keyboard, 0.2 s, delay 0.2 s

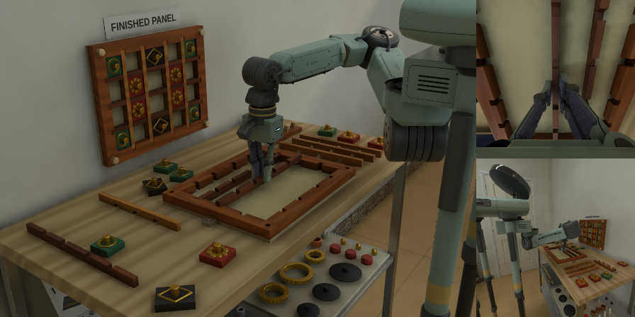R 45 502 1132, 0 100 0, -79 -1 62, 11. Base. Camera 548, -1 38 93, 100 3 0

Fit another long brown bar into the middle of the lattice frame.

> f5 x11
